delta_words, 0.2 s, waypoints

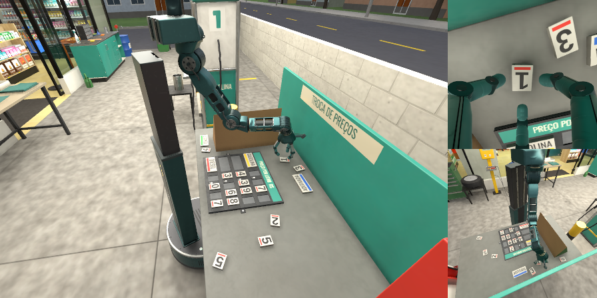R 344 772 967, 5 100 -5, -58 -1 -81, 59, tips 0 -38 152, 33 19 152, -32 19 152. Base. Camera 819, -1 60 80, 100 2 0

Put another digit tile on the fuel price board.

R down 2 tipaway 2 cw 7 tipleft 2 close 1t500501500i500500500m500500500 B500500500
